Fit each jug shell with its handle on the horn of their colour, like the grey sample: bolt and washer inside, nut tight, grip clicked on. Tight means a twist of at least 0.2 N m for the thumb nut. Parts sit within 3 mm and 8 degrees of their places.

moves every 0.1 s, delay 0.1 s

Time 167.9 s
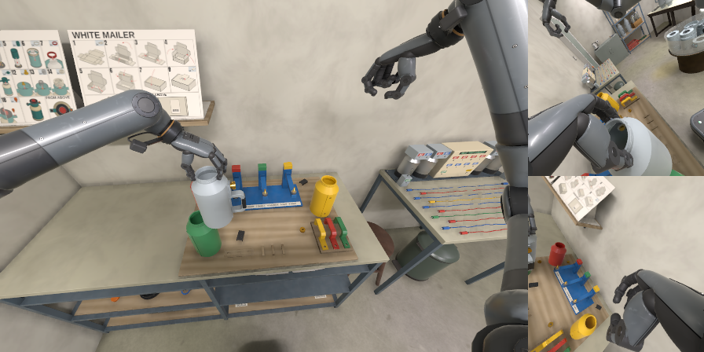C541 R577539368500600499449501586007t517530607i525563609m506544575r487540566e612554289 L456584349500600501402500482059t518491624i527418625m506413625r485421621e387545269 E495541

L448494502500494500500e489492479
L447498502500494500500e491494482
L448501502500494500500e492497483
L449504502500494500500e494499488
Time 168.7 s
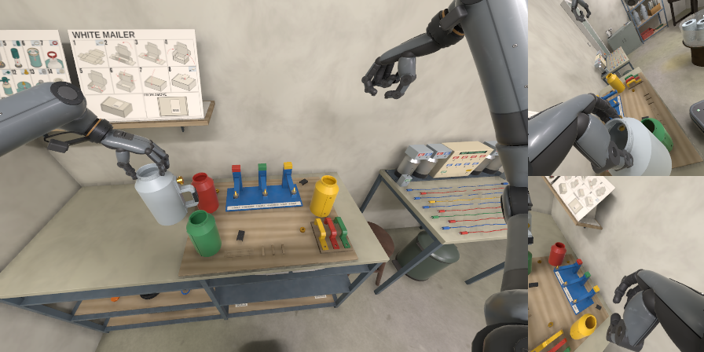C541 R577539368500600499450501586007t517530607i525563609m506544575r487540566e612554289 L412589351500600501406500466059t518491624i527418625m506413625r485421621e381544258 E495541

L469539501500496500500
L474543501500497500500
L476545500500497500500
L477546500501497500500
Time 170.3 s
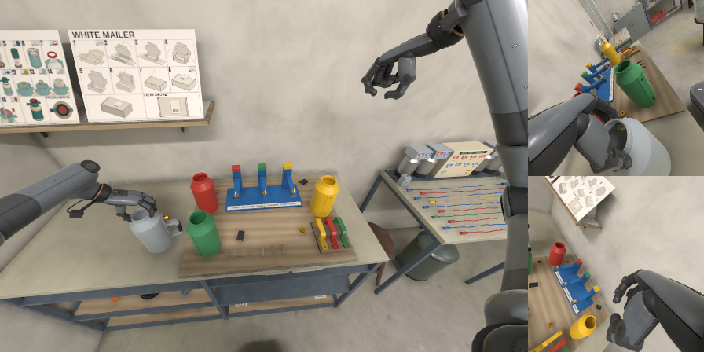C541 R577539368500600499450501586007t517530607i525563609m506544575r487540566e612554289 L385642353499600500410499456059t516491624i527418625m506413625r484420621e385565264 E495541

L501500500500500499500
L501502501
L501505501500500498500t507444479r500508499
L500506501
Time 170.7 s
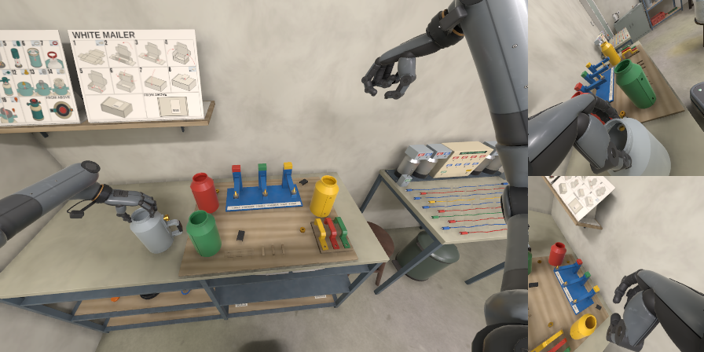C541 R577539368500600499450501586007t517530607i525563609m506544575r487540566e612554289 L385643353500600500410500456059t516491624i527418625m506413625r484420621e386567266 E495541

L500505500
L500502500
hold
hold
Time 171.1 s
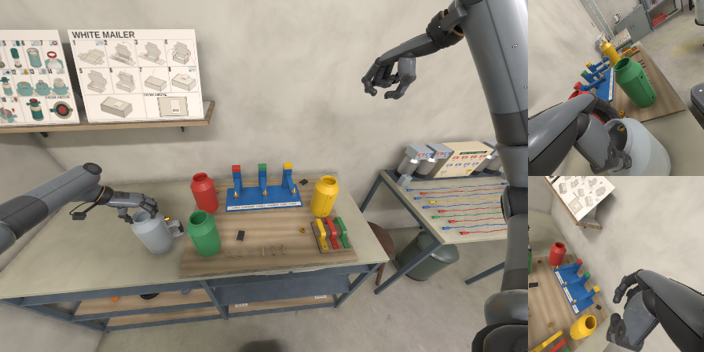C541 R577539368500600499450501586007t517530607i525563609m506544575r487540566e612554289 L385645353501600500410501456059t516491624i527418625m506413625r484420621e387568266 E495541

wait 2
L500500499t503469495i499518498m500511499r500504500
Lt499500500i500501500m500501500r500501500
Lt500501500i500499500m500499500r500499500
Lt500501500i500499500m500498500r500498500
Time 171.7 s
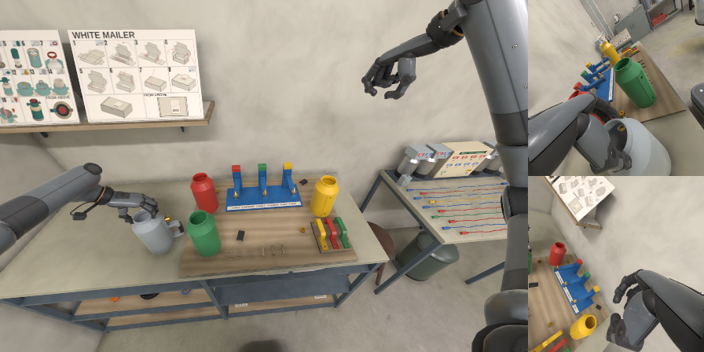C541 R577539368500600499450501586007t517530607i525563609m506544575r487540566e612554289 L385645353501600500410501456062t515493624i527417625m506412625r484419621e387568266 E495541

L500500500t501500500i500498500m500498500r500497500
Lt500501500i500498500m500497500r500497500
Lt501507499i501491500m500492500r499492500
Lt501512499i501487500m500488500r499488500
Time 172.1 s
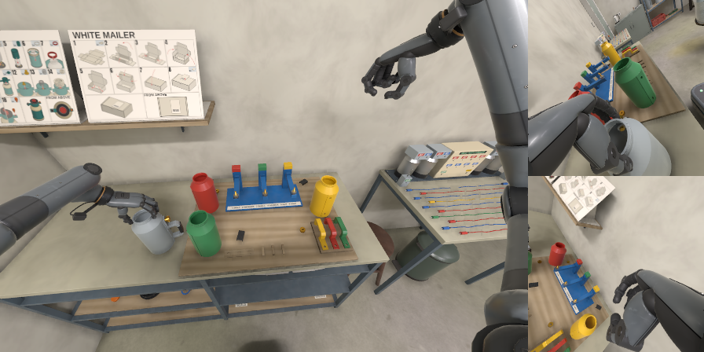C541 R577539368500600499450501586007t517530607i525563609m506544575r487540566e612554289 L385645353501600500410501456070t516496623i527413625m506408625r484415621e387568267 E495541

Lt501512500i501485500m500486500r499486500
Lt501506500i501492500m500491499r499491500
Li500499499m500497499
Lt500498501i500503500m500502500
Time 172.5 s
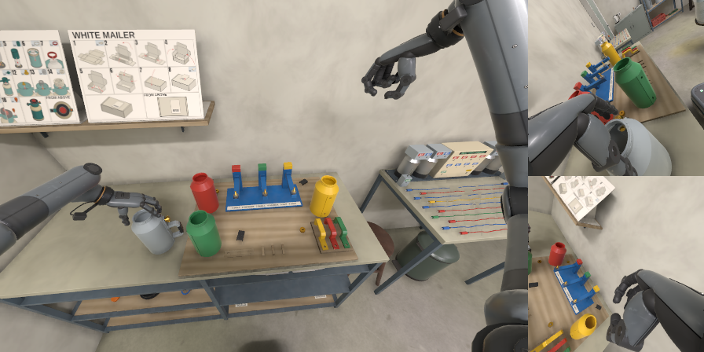C541 R577539368500600499450501586007t517530607i525563609m506544575r487540566e612554289 L385645353501600500410501456093t517507623i528400625m506395625r483401621e387568267 E495541

Lt500499500m500504500
Lm500505500
L500498500t500499500m500504500
L500494500m500503500
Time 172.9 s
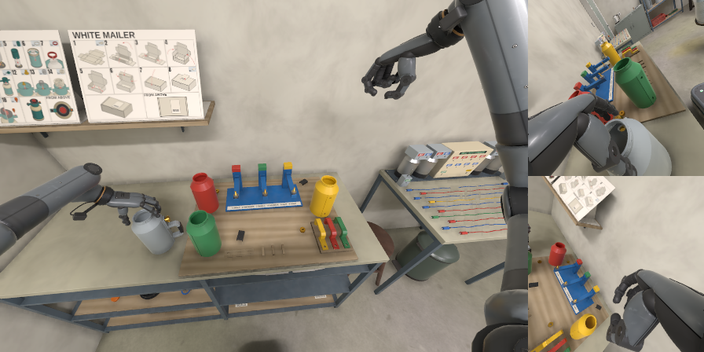C541 R577539368500600499450501586007t517530607i525563609m506544575r487540566e612554289 L385645353501600500410501456088t517505623i528401625m506400625r483401621e387568267 E495541

L500487500
L500481500
L499480500
L500485500
